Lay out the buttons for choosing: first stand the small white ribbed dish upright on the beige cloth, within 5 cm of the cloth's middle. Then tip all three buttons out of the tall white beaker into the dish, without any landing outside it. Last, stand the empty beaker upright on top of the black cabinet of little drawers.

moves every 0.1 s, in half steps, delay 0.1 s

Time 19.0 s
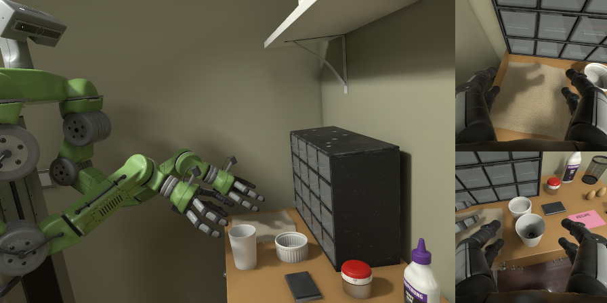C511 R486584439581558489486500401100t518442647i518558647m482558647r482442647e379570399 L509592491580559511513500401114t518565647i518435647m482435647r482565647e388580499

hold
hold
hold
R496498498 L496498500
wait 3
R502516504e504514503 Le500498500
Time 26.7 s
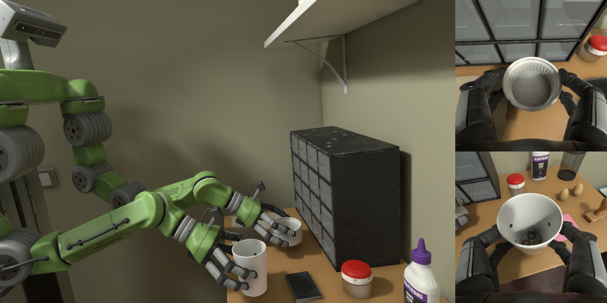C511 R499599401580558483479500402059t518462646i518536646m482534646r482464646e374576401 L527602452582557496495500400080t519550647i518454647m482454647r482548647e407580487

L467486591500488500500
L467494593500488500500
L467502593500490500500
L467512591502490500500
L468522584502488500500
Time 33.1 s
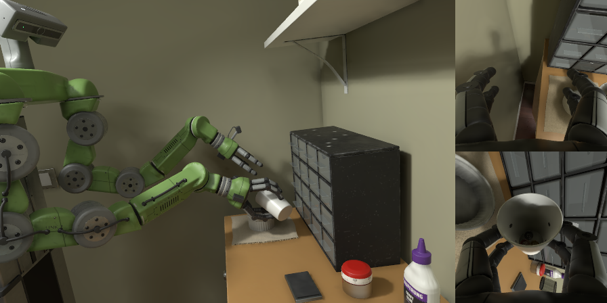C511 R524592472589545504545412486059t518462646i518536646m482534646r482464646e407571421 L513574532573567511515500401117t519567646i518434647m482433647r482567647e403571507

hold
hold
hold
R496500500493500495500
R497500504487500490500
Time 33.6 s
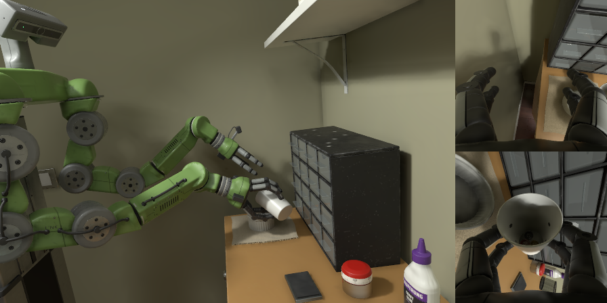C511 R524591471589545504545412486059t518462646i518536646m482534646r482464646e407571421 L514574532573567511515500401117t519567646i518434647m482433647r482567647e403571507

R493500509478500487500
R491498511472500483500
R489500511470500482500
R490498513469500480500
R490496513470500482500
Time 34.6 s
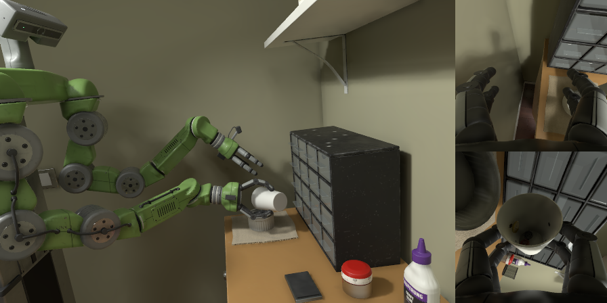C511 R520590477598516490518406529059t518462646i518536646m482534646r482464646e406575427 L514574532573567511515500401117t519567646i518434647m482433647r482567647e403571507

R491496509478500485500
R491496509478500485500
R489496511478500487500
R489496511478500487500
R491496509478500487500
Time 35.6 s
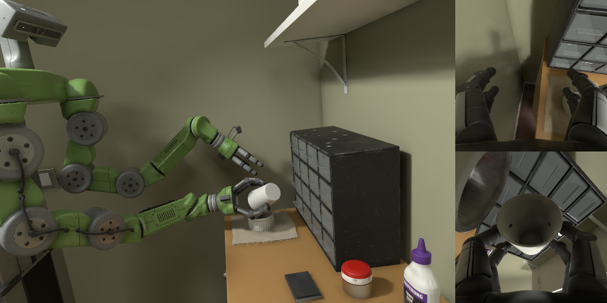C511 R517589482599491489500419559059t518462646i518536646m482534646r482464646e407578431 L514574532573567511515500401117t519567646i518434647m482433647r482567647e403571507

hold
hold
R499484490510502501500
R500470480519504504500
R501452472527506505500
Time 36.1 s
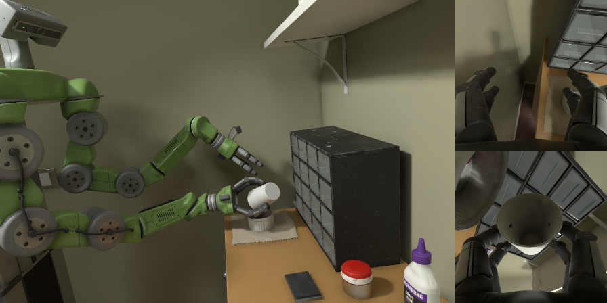C511 R517587481599492487500417556059t518462646i518536646m482534646r482464646e407578431 L514574532573567511515500401117t519567646i518434647m482433647r482567647e403571507

R500444466533506506500
R502438464539508507500
R502436464539508507500
R504434465537508508500
R506436467537508508500
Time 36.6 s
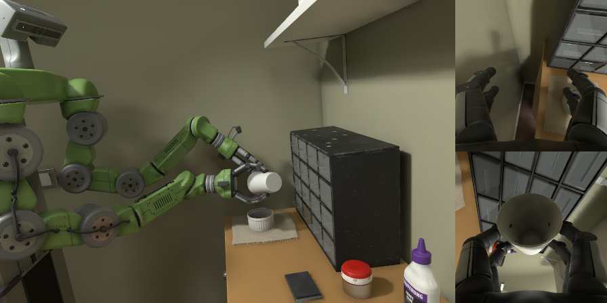C511 R518573473598503481509404528059t518462646i518536646m482534646r482464646e405575428 L514574532573567511515500401117t519567646i518434647m482433647r482567647e403571507

R507434471537508508500
R507432471539508507500
R509432473539508505500
R511432474537508506500
R513432478537508508500
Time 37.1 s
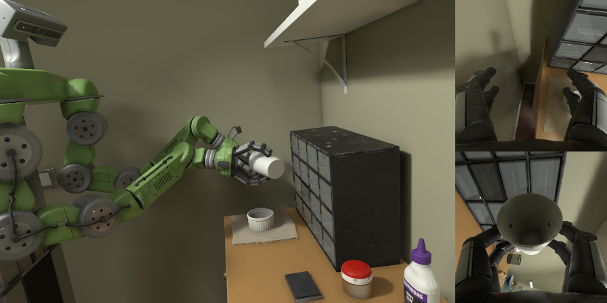C511 R521557466596517478516401494059t518462646i518536646m482534646r482464646e407568427 L514574532573567511515500401117t519567646i518434647m482433647r482567647e403571507

R514432480537508508500
R516432482537508508500
R518432484537508508500
R521432487537506508500
R523432489539506507500
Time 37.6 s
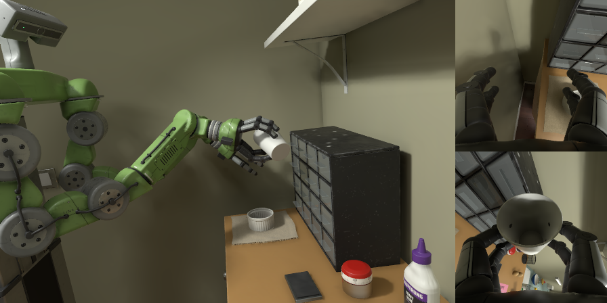C511 R525541462593531479521410462059t518462646i518536646m482534646r482464646e414558430 L514574532573567511515500401117t519567646i518434647m482433647r482567647e403571507

R527434491539508507500
R531438492537508508500
R536440496537506508500
R538444499537506506500
R545450503539508505500
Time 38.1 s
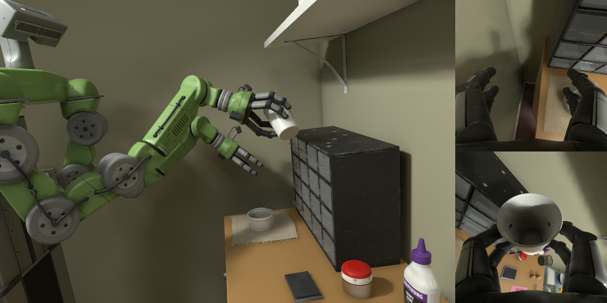C511 R534526461589543486523429433059t518462646i518536646m482534646r482464646e425545433 L514574532573567511515500401117t519567646i518434647m482433647r482567647e403571507

R549460506539508507500
R555470507539506507500
R559482507537506506500
R559496507537506506500
R559508507539506505500
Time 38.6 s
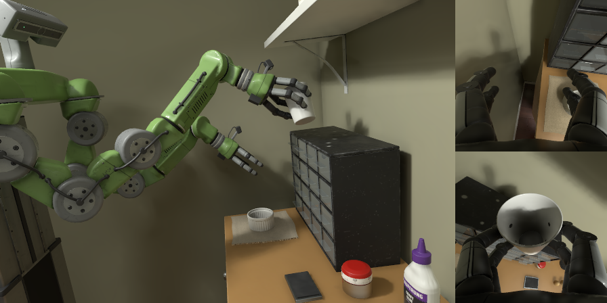C511 R548518464585552495521457412059t518462646i518536646m482534646r482464646e438531435 L514574532573567511515500401117t519567646i518434647m482433647r482567647e403571507

R559520507539506505500
R555528505539506505500
R549534502535506506500
R542534501531504504500
R532530498527504503500
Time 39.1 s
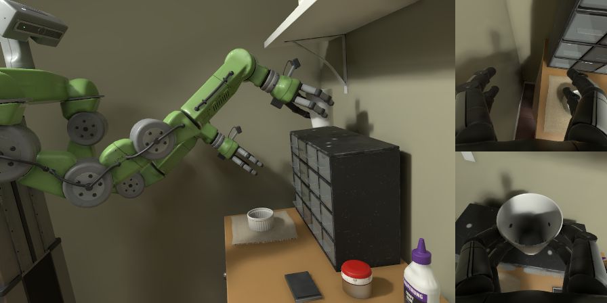C511 R563524466582557508517488402059t518462646i518536646m482534646r482464646e449525433 L514574532573567511515500401117t519567646i518434647m482433647r482567647e403571507

R522524499520504502500
R512512499512502501500
R502504498
hold
hold
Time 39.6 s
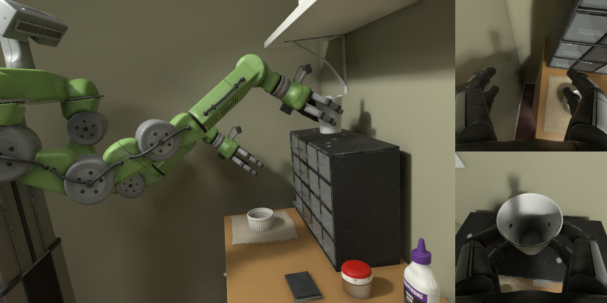C511 R567528467581557513516501401059t518462646i518536646m482534646r482464646e452526431 L514574532573567511515500401117t519567646i518434647m482433647r482567647e403571507

hold
hold
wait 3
R496502498
R496506498
R496510497
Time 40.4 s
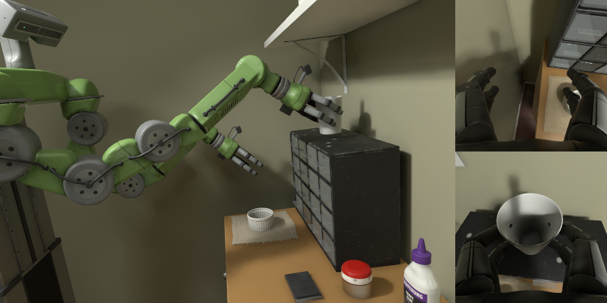C511 R567529467581557513516501401059t518462646i518536646m482534646r482464646e452527431 L514574532573567511515500401117t519567646i518434647m482433647r482567647e403571507

R498510496
R498510496
R496510498
R496510498
R496510498
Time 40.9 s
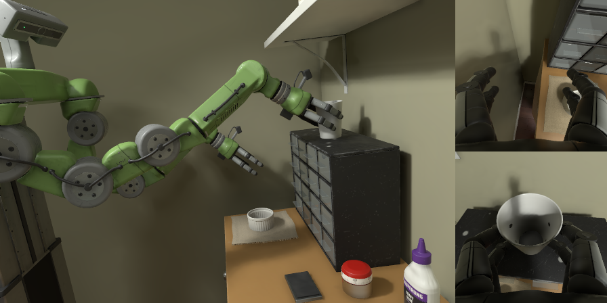C511 R567532467581557513516501401059t518462646i518536646m482534646r482464646e452529431 L514574532573567511515500401117t519567646i518434647m482433647r482567647e403571507

R498510496
R498514496
R498498496
hold
hold
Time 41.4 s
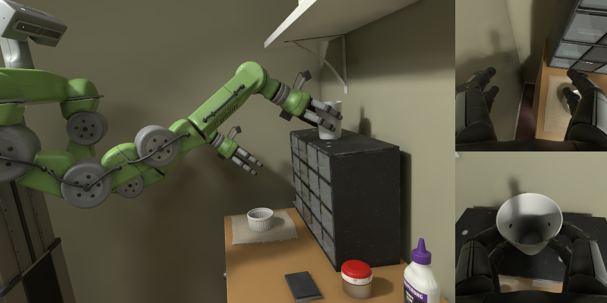C511 R567532467581557513516500401059t519462646i518536646m482533646r482464646e451530431 L513574532573567511515500401117t519567646i518434647m482433647r482567647e403571507

hold
hold
hold
Rt500506500i500490499m500490498r500509499
Rt500502500i500497500m500497500r500503500
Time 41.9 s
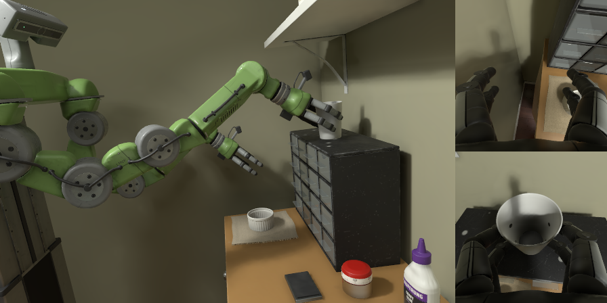C511 R567532467581557513516500401059t519461646i518536646m482533646r482464646e451529431 L514574532573567511515500401117t519567646i518434647m482433647r482567647e403571507

Rt500499500i500501500m500501500r500499500
Rt500499500i500501500m500501500r500499500
Rt500498500i500502500m500502500r500498500
Rt500498500i500502500m500502500r500498500
Rt500494500i500507500m500508500r500493500
Rt500493500i500509500m500511500r500491500
Rt500495500m500510500
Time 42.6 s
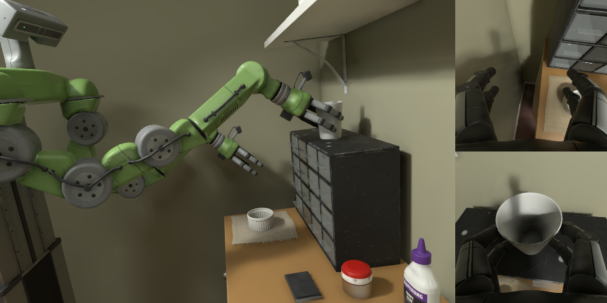C511 R567533467581557513516501401067t519457647i518540647m482538647r482460647e451529431 L514574532573567511515500401117t519567646i518434647m482433647r482567647e403571507

hold
hold
hold
R494498497t500497500i500503500m500503500r500497500
R479494494t500492500i500509500m500509500r500491500
R461488493t500488500i500513500m500513500r500487500
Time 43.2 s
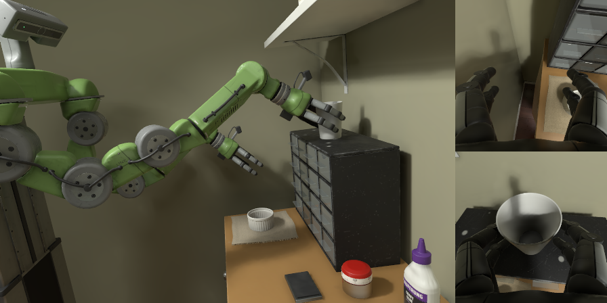C511 R567533467581557513516501401080t519452647i518548647m482548647r482452647e451530431 L514574532573567511515500401117t519567646i518434647m482433647r482567647e403571507

R440484489i500510500m500510500
R424478487
R411474485
R405472483
R409472483
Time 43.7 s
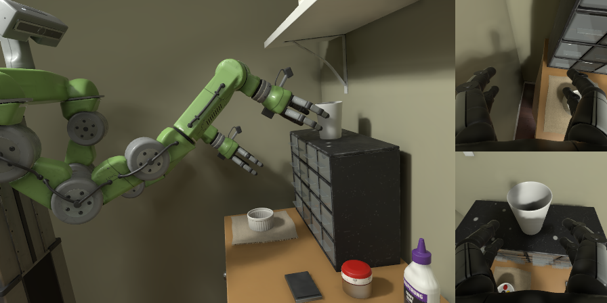C511 R552528464581557514516501401104t519440647i518560647m482560647r482440647e443537430 L514574532573567511515500401117t519567646i518434647m482433647r482567647e403571507

R418474486
R434478488
R452486490
R473492493
hold
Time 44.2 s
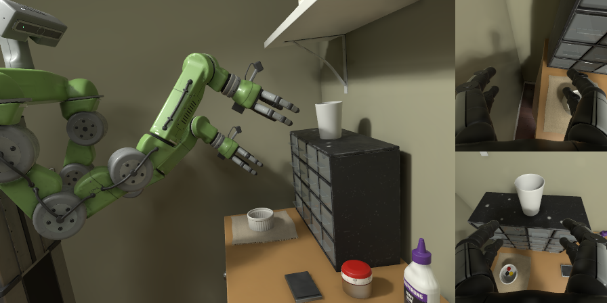C511 R534523461581556514516501401104t519440647i518560647m482560647r482440647e434541428 L514574532573567511515500401117t519567646i518434647m482433647r482567647e403571507

hold
hold
hold
hold
hold
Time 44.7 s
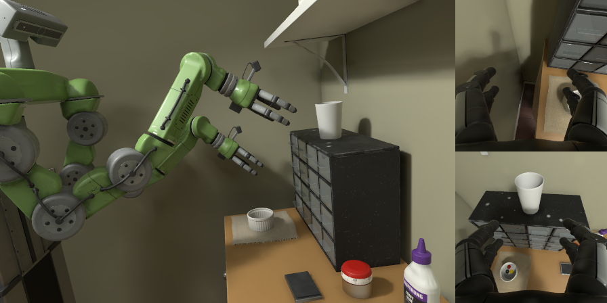C511 R533523461581557513516501401104t519440647i518560647m482560647r482440647e433541428 L514574532573567511515500401117t519567646i518434647m482433647r482567647e403571507

hold
hold
R498498498
hold
hold
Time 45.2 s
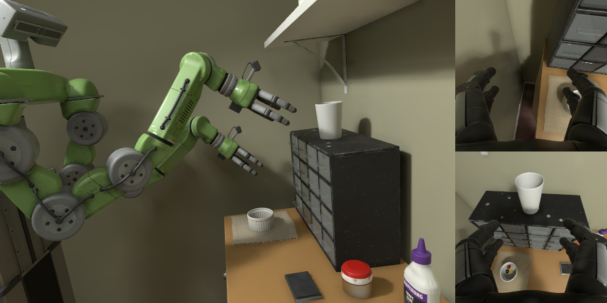C511 R533523461581557513516501401104t519440647i518560647m482560647r482440647e433541428 L514574532573567511515500401117t519567646i518434647m482433647r482567647e403571507

done
